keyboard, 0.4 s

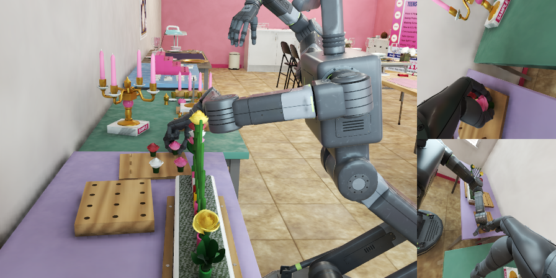R 146 105 1585, 0 100 0, -53 0 -85, 96, tips 15 -12 123, 21 106 124, 4 106 125, -13 107 122, -28 104 102. L -104 471 1404, -20 93 -31, 89 4 -45, 15, tips 15 -30 124, 23 -59 125, 6 -61 125, -9 -40 59, -21 -40 54. Base. Camera 501, 1 29 96, 100 -3 0

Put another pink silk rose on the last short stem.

L> a1 r55 s4 q1 x15 thumb 0 -1 0 ring -1 -1 0
